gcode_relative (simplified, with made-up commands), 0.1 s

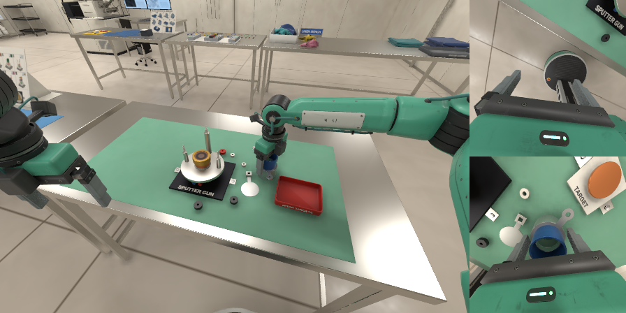R 590 -131 44, 0 1 -100, 69 -73 -1, 79. L 347 299 207, 0 0 -100, 0 -100 0, 110. Camera 138 -2 503, 74 -2 -68, -3 -100 0

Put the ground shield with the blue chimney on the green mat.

T1 G91 G1 X0.0 Y0.0 Z0.0 A0.0 B0.0 C0.0 S85.9
